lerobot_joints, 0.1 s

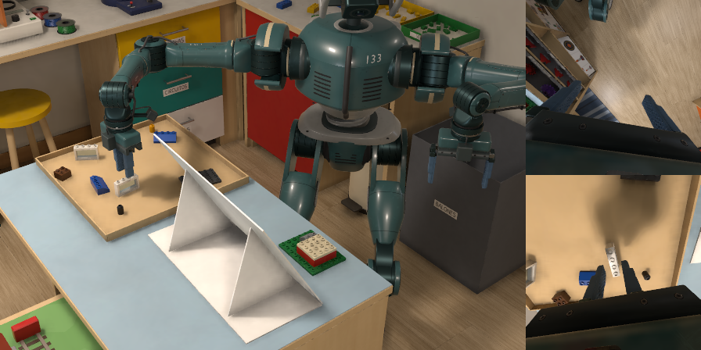R joints 94 84 -87 90 -90 96 -137, 403 -523 74, 0 0 -100, 61 79 0, 30. L joints 109 65 -94 115 -77 98 -129, 393 282 131, 0 0 -100, 0 100 0, 110. Torso joints 270. Base. Camera 1854 100 1079, -82 -15 -55, -18 98 0
{"right_j1.pos": 93.6, "right_j2.pos": 83.8, "right_j3.pos": -87.5, "right_j4.pos": 89.8, "right_j5.pos": -89.6, "right_j6.pos": 95.9, "right_j7.pos": -136.5, "right_grip.pos": 27, "left_j1.pos": 109.1, "left_j2.pos": 64.8, "left_j3.pos": -94.4, "left_j4.pos": 115.5, "left_j5.pos": -77.1, "left_j6.pos": 98.1, "left_j7.pos": -128.7, "left_grip.pos": 100, "t1.pos": 270.1, "forward.pos": 0.0, "left.pos": 0.0, "turn_left.pos": 0.0}

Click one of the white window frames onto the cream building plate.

{"right_j1.pos": 93.0, "right_j2.pos": 83.9, "right_j3.pos": -87.7, "right_j4.pos": 89.9, "right_j5.pos": -89.7, "right_j6.pos": 95.0, "right_j7.pos": -136.5, "right_grip.pos": 27, "left_j1.pos": 109.1, "left_j2.pos": 64.8, "left_j3.pos": -94.4, "left_j4.pos": 115.4, "left_j5.pos": -77.1, "left_j6.pos": 98.1, "left_j7.pos": -128.7, "left_grip.pos": 100, "t1.pos": 270.1, "forward.pos": -0.2, "left.pos": -0.1, "turn_left.pos": 0.0}
